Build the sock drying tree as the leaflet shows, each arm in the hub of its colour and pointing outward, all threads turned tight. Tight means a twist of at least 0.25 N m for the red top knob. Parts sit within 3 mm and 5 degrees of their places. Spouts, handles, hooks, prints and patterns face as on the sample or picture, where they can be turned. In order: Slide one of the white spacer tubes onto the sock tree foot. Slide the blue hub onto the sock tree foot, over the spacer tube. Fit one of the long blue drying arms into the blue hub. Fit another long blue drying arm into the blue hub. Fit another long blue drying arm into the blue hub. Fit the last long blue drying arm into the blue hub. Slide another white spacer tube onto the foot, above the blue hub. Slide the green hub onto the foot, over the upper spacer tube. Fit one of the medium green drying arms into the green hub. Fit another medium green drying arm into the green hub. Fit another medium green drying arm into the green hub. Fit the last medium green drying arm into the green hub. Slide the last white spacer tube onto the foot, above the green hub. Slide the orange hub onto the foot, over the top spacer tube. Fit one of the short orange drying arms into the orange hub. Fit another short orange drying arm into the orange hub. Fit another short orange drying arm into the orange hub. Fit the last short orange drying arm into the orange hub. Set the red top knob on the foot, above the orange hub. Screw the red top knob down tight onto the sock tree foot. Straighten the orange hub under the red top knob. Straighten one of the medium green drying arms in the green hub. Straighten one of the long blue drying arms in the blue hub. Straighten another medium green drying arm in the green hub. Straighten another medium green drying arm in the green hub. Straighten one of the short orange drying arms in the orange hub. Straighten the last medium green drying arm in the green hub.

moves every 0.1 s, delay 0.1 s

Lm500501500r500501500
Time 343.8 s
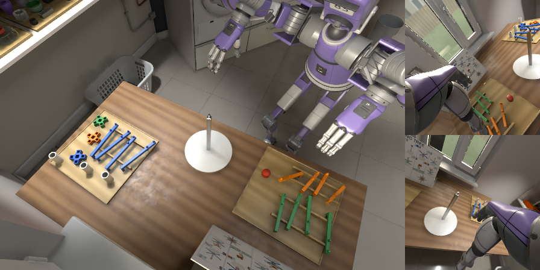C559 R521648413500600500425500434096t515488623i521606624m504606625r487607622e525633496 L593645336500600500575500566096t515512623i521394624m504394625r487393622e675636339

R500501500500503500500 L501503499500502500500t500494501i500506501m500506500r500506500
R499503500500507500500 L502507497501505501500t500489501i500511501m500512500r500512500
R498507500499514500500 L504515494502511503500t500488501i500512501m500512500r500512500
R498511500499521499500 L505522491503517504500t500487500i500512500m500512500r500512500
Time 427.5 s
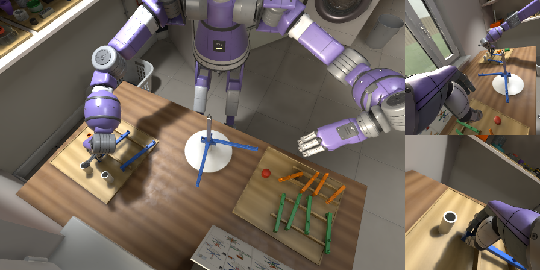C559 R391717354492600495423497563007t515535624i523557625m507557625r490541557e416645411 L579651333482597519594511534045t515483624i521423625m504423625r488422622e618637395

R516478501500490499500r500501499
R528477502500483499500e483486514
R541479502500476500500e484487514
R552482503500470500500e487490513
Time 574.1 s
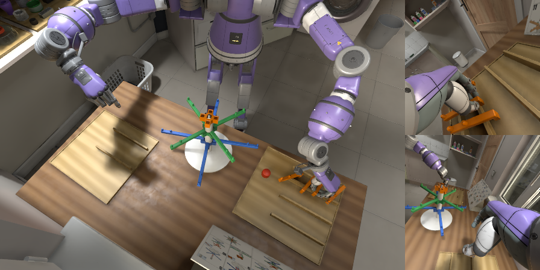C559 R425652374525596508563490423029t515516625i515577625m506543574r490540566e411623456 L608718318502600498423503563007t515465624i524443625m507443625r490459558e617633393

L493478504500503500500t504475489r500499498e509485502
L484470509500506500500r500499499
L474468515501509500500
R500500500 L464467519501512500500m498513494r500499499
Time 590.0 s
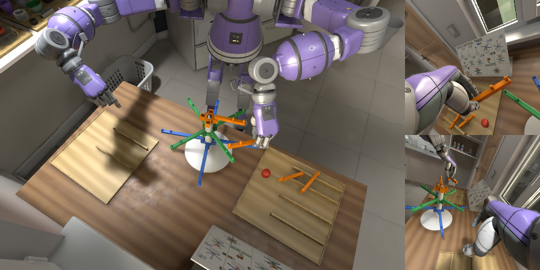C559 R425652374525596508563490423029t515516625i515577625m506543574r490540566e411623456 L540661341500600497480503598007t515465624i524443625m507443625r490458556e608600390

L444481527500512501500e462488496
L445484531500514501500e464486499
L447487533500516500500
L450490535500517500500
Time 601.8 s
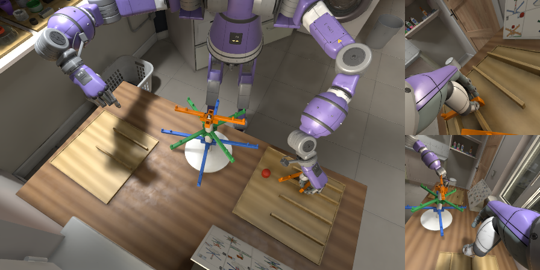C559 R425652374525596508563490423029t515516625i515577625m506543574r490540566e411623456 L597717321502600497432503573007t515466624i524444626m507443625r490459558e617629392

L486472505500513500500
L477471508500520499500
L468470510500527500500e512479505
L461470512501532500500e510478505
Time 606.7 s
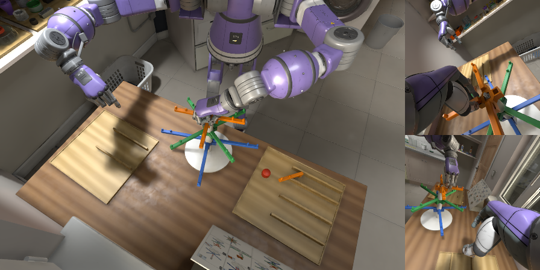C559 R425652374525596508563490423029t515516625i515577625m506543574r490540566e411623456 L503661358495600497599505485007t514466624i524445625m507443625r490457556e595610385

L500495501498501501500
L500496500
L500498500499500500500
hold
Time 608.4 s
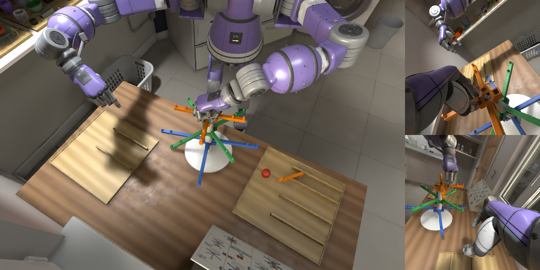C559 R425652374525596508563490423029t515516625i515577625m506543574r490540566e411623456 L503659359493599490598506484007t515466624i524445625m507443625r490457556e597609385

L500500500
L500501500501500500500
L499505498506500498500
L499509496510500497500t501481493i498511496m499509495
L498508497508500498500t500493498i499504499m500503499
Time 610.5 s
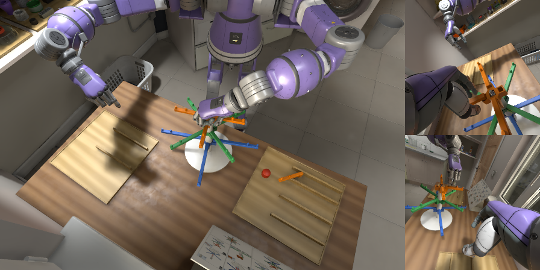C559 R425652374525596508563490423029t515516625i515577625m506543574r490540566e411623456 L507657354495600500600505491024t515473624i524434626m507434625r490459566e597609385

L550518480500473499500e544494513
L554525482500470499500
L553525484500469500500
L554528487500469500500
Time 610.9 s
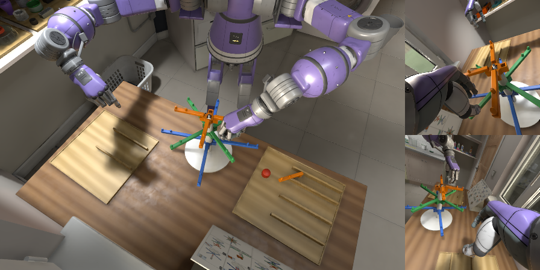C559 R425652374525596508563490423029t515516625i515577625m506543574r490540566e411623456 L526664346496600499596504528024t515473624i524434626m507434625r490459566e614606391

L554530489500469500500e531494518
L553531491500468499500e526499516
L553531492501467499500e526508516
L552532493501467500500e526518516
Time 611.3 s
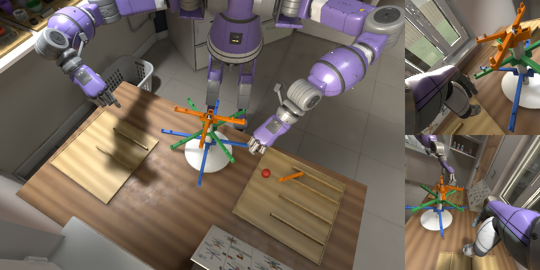C559 R425652374525596508563490423029t515516625i515577625m506543574r490540566e411623456 L549676342497600497574504567024t515473624i524434626m507434625r490459566e628605399

L554533494500466500500e524521516
L552532494500467500500e519521514
L552531495500466499500e516520513
L551530496500466499500e513519511
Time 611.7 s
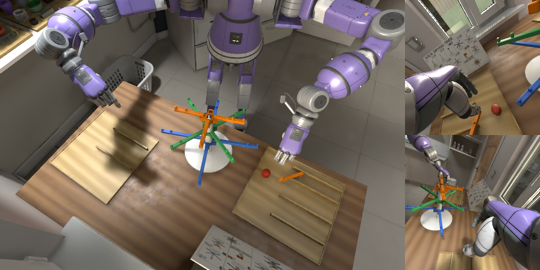C559 R425652374525596508563490423029t515516625i515577625m506543574r490540566e411623456 L571689341498600497536503593024t515473624i524434626m507434625r490459566e637613406

L551529496500467499500e510517509
L546526496500470500500e506514506
L539521497500474500500e503510504
L529516499500480499500e501508502
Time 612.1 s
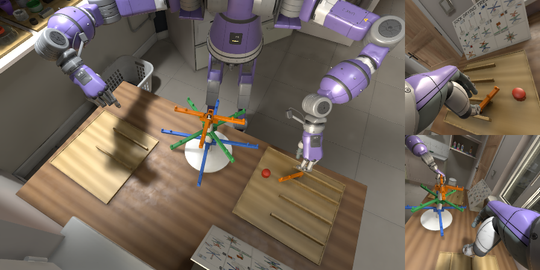C559 R425652374525596508563490423029t515516625i515577625m506543574r490540566e411623456 L592701340500600497490503599024t515473624i524434626m507434625r490459566e641620410

L519510499500487499500e500504500
L510506500
L503501499500498500500
hold
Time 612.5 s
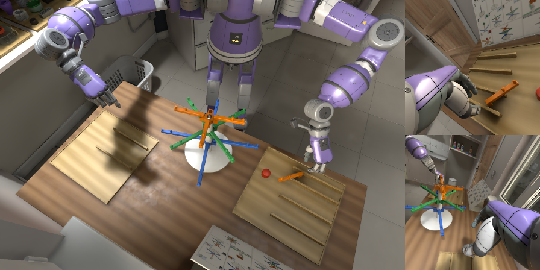C559 R425652374525596508563490423029t515516625i515577625m506543574r490540566e411623456 L601706340501600498470502595024t515473624i524434626m507434625r490459566e642622410

L499500500
L499501500
L496505498
L493510494
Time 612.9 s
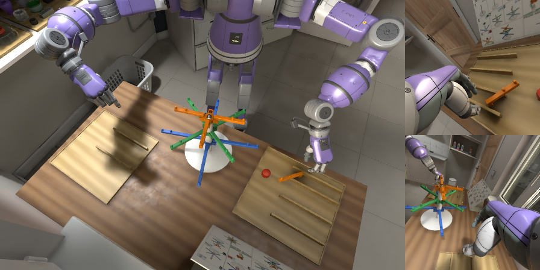C559 R425652374525596508563490423029t515516625i515577625m506543574r490540566e411623456 L601706340501600498469503595024t515473624i524434626m507434625r490459566e642622410

L489517492
L488523491500499500500
L492525494
L497523497
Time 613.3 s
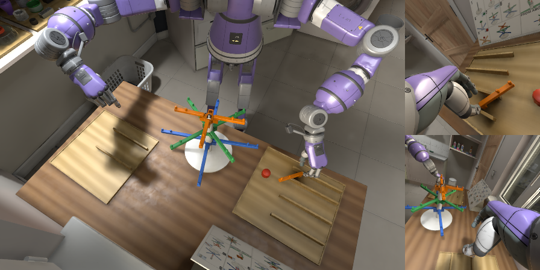C559 R425652374525596508563490423029t515516625i515577625m506543574r490540566e411623456 L597712337501600498469502595024t515473624i524434626m507434625r490459566e637626406

L499516499
L499509500
L500503499
hold
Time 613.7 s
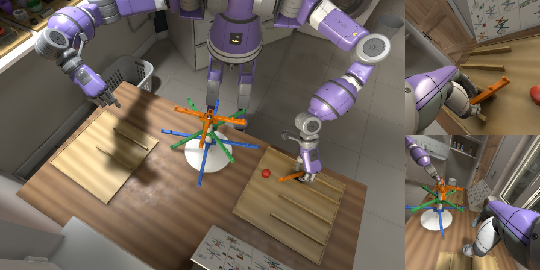C559 R425652374525596508563490423029t515516625i515577625m506543574r490540566e411623456 L596719336501600498469502595024t515473624i524434626m507434625r490459566e634630404

hold
Lt500498500i500504499m500502500
Lt500496500i500506499m500504500
Lt500496500i500506500m500504500
Lt500496500i500504500m500504500
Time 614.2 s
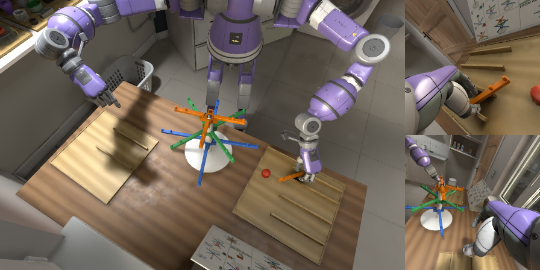C559 R425652374525596508563490423029t515516625i515577625m506543574r490540566e411623456 L596719336501600498469503595020t515471624i524437625m507435625r490459566e634630404

Lt500496500i500504500m500504500
Li500505500m500504500
Lt500496500i500505500m500504500
Lt500501500i499500500m500505500
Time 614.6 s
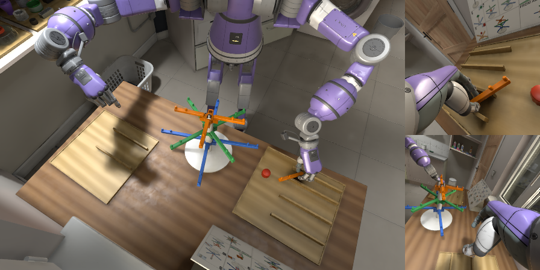C559 R425652374525596508563490423029t515516625i515577625m506543574r490540566e411623456 L596719336501600498469503595011t515467624i524442626m507440625r490459566e634630404

Lm500502500
L500501501t501491497i499506498m499502498
Lt501481494i499510497m499505497r500500497
Lt502476492i498512496m499508496
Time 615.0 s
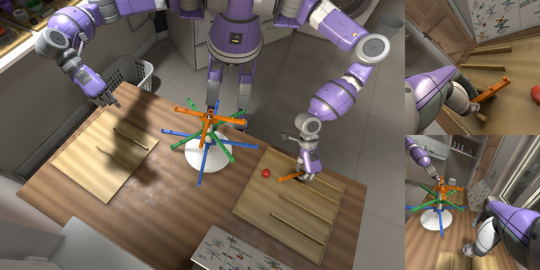C559 R425652374525596508563490423029t515516625i515577625m506543574r490540566e411623456 L596719336501600498469503595010t515468624i524443625m506443625r490459566e634630404

Lt502478492r500500497
Li497512495r500500497
Lm500510495
Lr500500497
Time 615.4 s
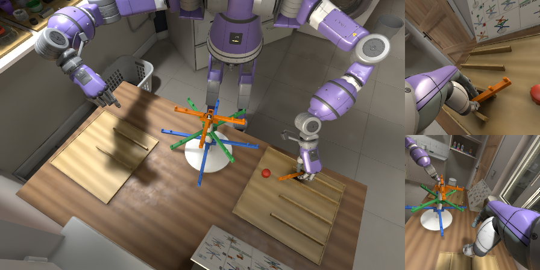C559 R425652374525596508563490423029t515516625i515577625m506543574r490540566e411623456 L596719336501600498469503595007t515465624i524444626m506442625r490459561e634630404

hold
L500499500t503477491i497513495m499510495r500499497
L500496500t504475490i497514495m498511495
L499491500i497514494r500499498e501492500
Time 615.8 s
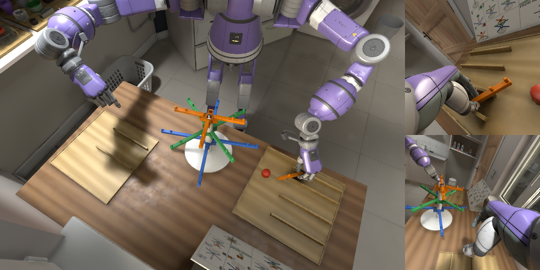C559 R425652374525596508563490423029t515516625i515577625m506543574r490540566e411623456 L596719336501600498469503595007t515465624i524444626m507442625r490459559e634630404

L497482502500503500500i497515494r500499498
L494474506500506500500m500511494
L489468515500512500500t504474489r500499499
L483462522500518500500
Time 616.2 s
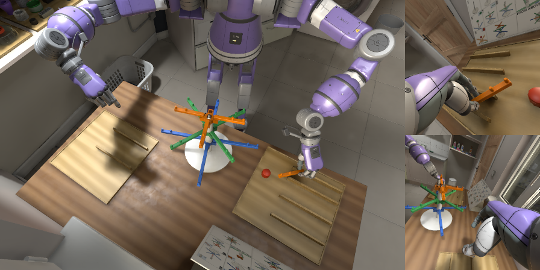C559 R425652374525596508563490423029t515516625i515577625m506543574r490540566e411623456 L595713337501600497472503596007t515466624i525444626m506443625r490458556e636626405

L476459529500525499500e519479518
L470459533500530499500e517479518
L465457535500533499500
L464457535501534500500
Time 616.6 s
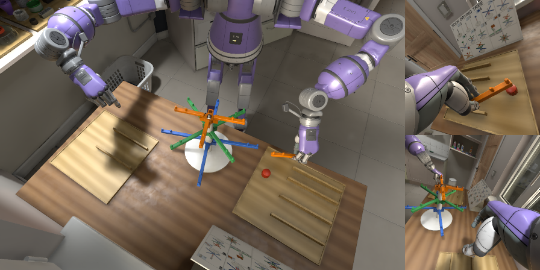C559 R425652374525596508563490423029t515516625i515577625m506543574r490540566e411623456 L584695349501600496510503599007t515465624i525444626m507442625r490457556e645617414

L462458533501534500500
L460460530500534500500
L457461528500534499500e494479495
L455462526500535500500e486473489
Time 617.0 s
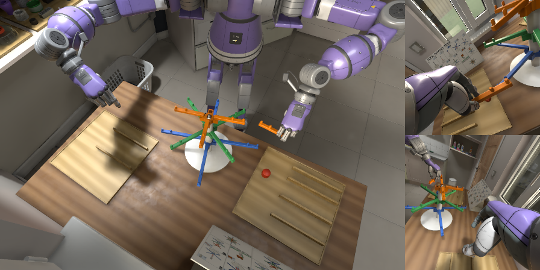C559 R425652374525596508563490423029t515516625i515577625m506543574r490540566e411623456 L570680360500600496550503587007t515465624i525444626m507442625r490457556e646612417

L452463524500535500500e481473484
L450465522500534500500t505475489i495515493e475474479
L447469520500533500500
L443470517500533500500
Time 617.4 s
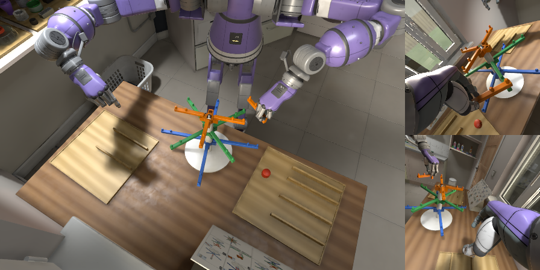C559 R425652374525596508563490423029t515516625i515577625m506543574r490540566e411623456 L551665370499600496584503554007t515465624i524444626m507442625r490457556e640601411

L441475514500531500500
L440479512500530501500
L443486508500527501500t504475490i499517493m499510496e450500472
L447491504499523501500
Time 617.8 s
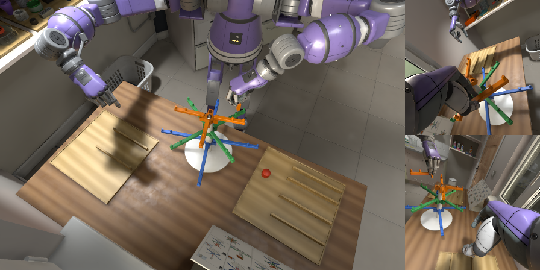C559 R425652374525597508563490423029t515516625i515577625m506543574r490540566e411623456 L526654375498600496599503512007t516465624i522443626m506443624r490457556e622596398

L457498500499517501500
L469503497500512501500
L483506495500507500500
L494505495
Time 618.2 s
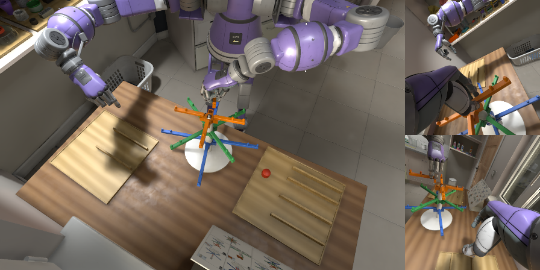C559 R425652374525596508563490423029t515516625i515577625m506543574r490540566e411623456 L508652375496600496599503485007t516465624i525444626m506443625r490457556e605599389

L499503497
hold
hold
L500501499500501500500
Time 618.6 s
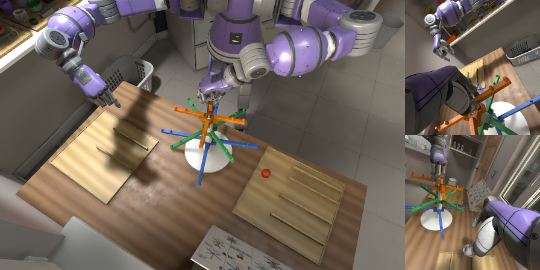C559 R425652374525596508563490423029t515516625i515577625m506543574r490540566e411623456 L507654373496600496598503483007t516465624i525444626m506443625r490457556e603601388

L501503499500502500500
L501505499500503500500
L500507499500503500500
L500508499
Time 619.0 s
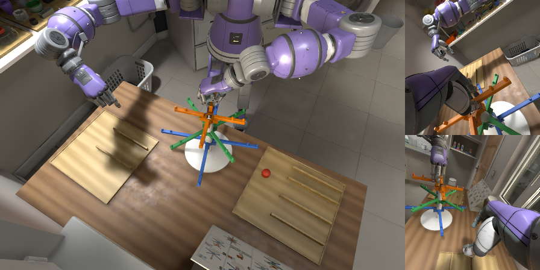C559 R425652374525596508563490423029t515516625i515577625m506543574r490540566e411623456 L507655373496600496598503480007t516465624i525444626m506443625r490457556e602602388

L500510500500502500500
L500511500
L501513500t503475490i495517492e498504499
L501515499501502499500e498505499
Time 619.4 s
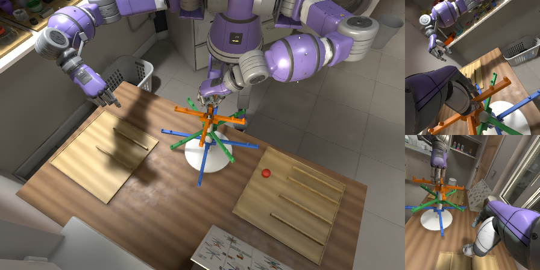C559 R425651374525596508563490423029t515516625i515577625m506543574r490540566e411623456 L507658373496600496597504478007t516465624i525444626m506443624r490457556e602605387

L500516498501503499500
L500517497502503499500
L500516497502502499500
L501514497501502499500
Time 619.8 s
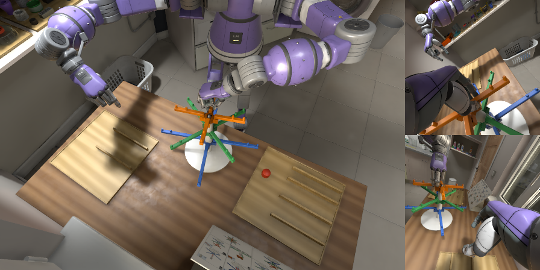C559 R425652374525596508563490423029t515516625i515577625m506543574r490540566e411623456 L507661373496600498597504474007t517465624i523444626m506444624r490457556e601606387

L501512497t502474489i498514494m499510495
L501512498501501499500
hold
hold
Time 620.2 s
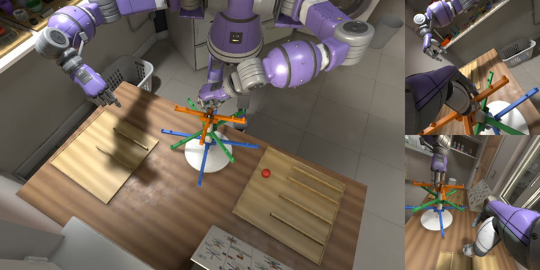C559 R425652374525597508563490423029t515516625i515577625m506543574r490540566e411623456 L507662373496600499596504473006t517465624i524443626m505444624r490457556e601608386

hold
L501508498
L501504498
L500500497502499499500
L500497498502499499500
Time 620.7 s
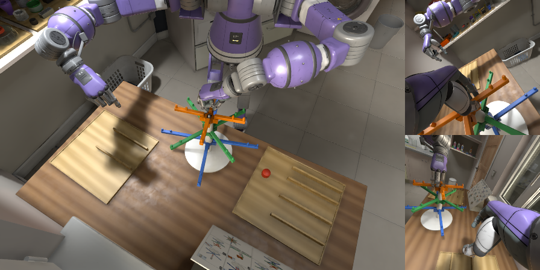C559 R425652374525596508563490423029t515516625i515577625m506543574r490540566e411623456 L507661373496600500596503473007t517465624i524443626m505444624r490457556e601608386

L500496498502499499500
L500495499502500500500
L500496500502500500500
hold
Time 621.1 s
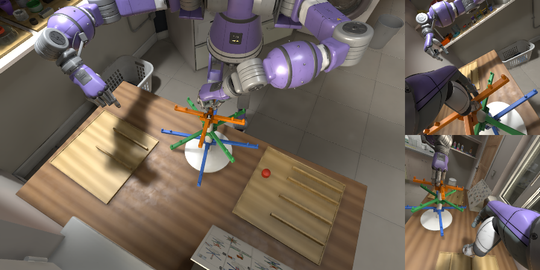C559 R425651374525596508563490423029t515516625i515577625m506543574r490540566e411623456 L507660373497600502596504473007t516465624i524443626m505443624r490457556e600608386

L500500500
hold
hold
L500503501496499501500
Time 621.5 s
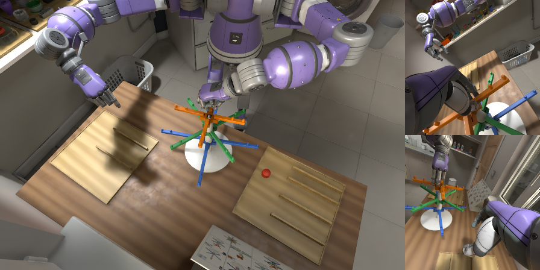C559 R425651374525596508563490423029t515516625i515577625m506543574r490540566e411623456 L507660373497600503596503474007t516465624i524443626m505443624r490457556e600608386

L500505502494498501500
L500505502495498501500
L500504501
L500502500
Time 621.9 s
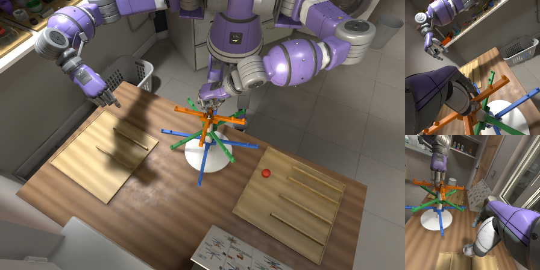C559 R425651374525596508563490423029t515516625i515577625m506543574r490540566e411623456 L507661373496600497597503476007t516465624i524443626m505443624r490457556e601607386

Lt502481493i497511496m500509496
L500500499t501493498i499504499m500503499
Lt500501500i500499500m500499500e499498500
Lt500501500i501499500m500499500
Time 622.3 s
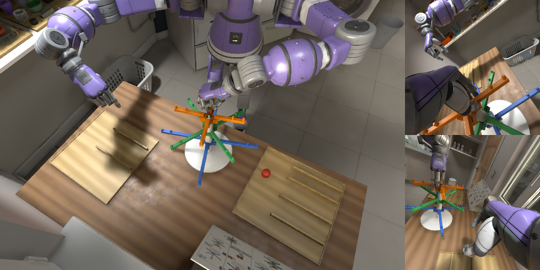C559 R425652374525596508563490423029t515516625i515577625m506543574r490540566e411623456 L507661373496600497597503476008t516466624i524442626m505443625r490457556e602607387

L500501500t500502500i500498500m500498500
Lt500502500i500498500m500498500
Lt500505500i500493500m500494500r500501502
Lt499505500i500493499m500494500r500501505
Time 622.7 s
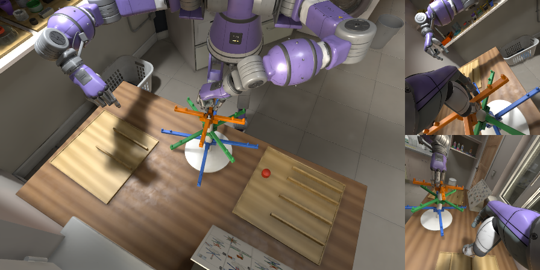C559 R425652374525596508563490423029t515516625i515577625m506543574r490540566e411623456 L507661373496600497597503476013t516468624i524440626m505440625r490457556e601606387

Lr500501505
Lm501498500r500501505
Lt500501500m501498500r500501505
L501497501r500501505
